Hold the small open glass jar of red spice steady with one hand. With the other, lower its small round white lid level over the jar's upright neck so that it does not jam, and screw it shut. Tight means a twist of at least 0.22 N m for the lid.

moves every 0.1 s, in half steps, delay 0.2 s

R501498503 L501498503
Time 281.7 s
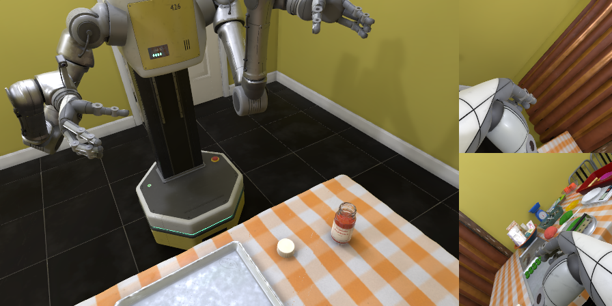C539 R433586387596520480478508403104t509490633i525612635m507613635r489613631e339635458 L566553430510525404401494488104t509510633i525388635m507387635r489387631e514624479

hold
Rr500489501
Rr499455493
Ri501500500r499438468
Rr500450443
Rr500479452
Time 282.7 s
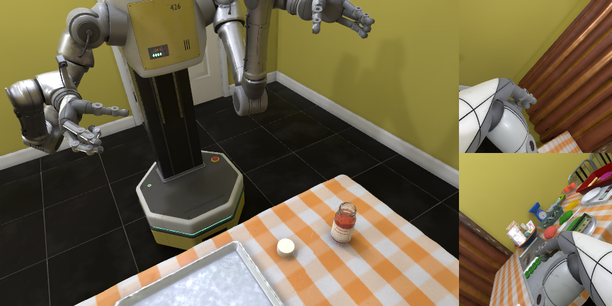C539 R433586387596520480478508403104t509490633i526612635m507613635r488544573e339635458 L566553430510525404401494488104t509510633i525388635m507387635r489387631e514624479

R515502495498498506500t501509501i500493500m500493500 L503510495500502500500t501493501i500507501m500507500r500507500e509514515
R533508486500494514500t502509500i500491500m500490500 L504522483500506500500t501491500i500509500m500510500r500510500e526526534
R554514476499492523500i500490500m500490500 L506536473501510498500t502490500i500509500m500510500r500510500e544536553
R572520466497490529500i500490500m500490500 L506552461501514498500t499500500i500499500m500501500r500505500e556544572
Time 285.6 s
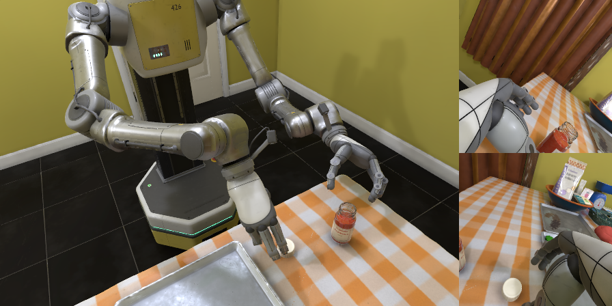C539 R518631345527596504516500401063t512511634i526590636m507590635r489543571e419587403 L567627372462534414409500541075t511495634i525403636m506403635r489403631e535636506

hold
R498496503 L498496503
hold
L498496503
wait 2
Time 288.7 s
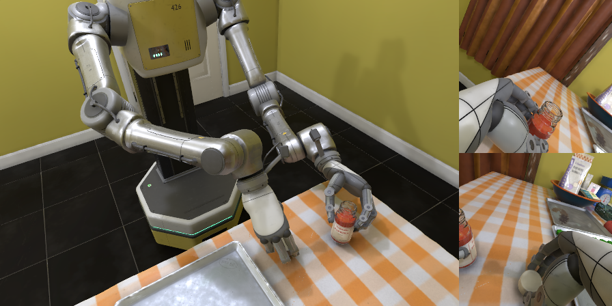C539 R525641346527596504515500401030t515526634i527574636m507572635r489543566e427588406 L559634355462533414409500541035t514475634i524424635m507423635r489426631e527631491

R500406507500496500500t503530491r500501497 L464486534496504502500t504459484
R506404516500484500500t503530491 L451492542496506502500t504459484
R513410528500470500500t503530491r500501498e500472493 L445500548497506501500t504459484
R520426542502456501500t503532489i498482494m499487495e504484498 L444502545500506500500t504459484
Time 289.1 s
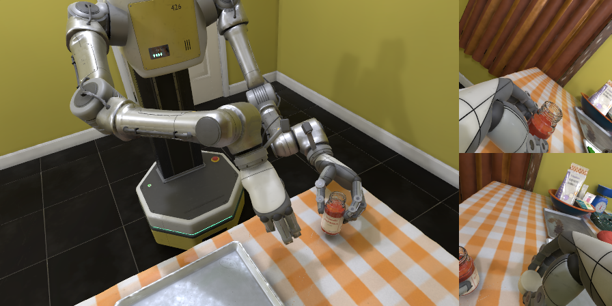C539 R525623347527596504517499402030t515526634i526573636m507572635r489545562e425580403 L553631360459531414410500543035t514475634i524424635m507423635r489426631e525635496

R527446554503448499500t504536487i497480494m499485494r500502499 L450504539500506500500t504459484
R532470561501444498500t504539484i497478492m499483493 L460506531500506500500t504459484r500507498e497516529
R534490565501448498500t505541483i497477492m499482492 L470510524t504459484m499513496
R532506561500454500500t504540484 L482508517500504500500t504459484
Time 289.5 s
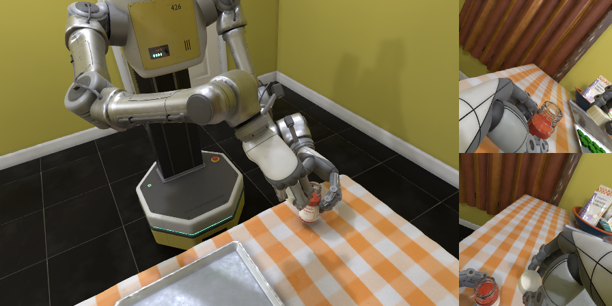C539 R530609356524596513548500412030t515526634i526573636m507572635r489546560e424576401 L542632369456530415411500546035t514475634i524424635m507423635r489426631e521642505

R527516551500462500500t504537486i497478493m499483494 L488508511t504459484
R518520538501472498500t504538485m499483493 L493508507t504459484
R510522525501480498500t503532489i497481494m499486495 L495506504t504459484
R504516512501488498500t503529491i497483495m499488495 L499506502t504459484
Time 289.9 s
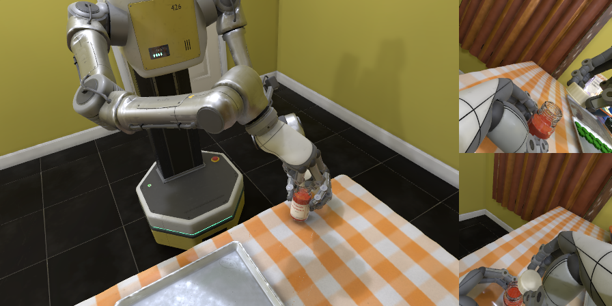C539 R536611368518596520572500431030t515527634i527573636m507572635r489547560e427578403 L539635372455530416412500548035t514475634i524424635m506424635r489426631e520644509

R501510506500494500500t503529490 Lt504459484
R499504504500498500500t503529490 L499506502t504459484
Rt503529491 Lt504459484
Rt503529491i497482495 Lt503459484
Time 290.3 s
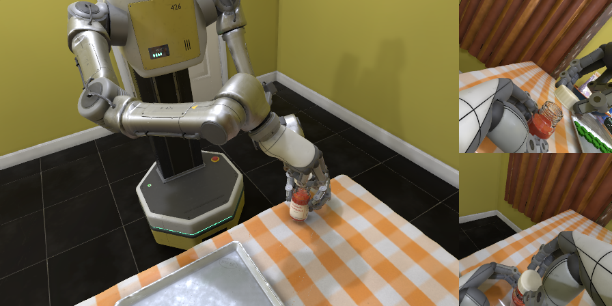C539 R537614370517596521578500437030t515526634i527573636m507572635r489547560e428581404 L538635372455530416412501548035t514475634i524424635m506424635r489426631e520644509

Rt503529491 Lt503459484
Rt503529491 Lt503459484
R498498499499500502500t503530491 L500506500503500499500t503459484
R498500499498500503500t503530491 L498506499506500499500t503459484
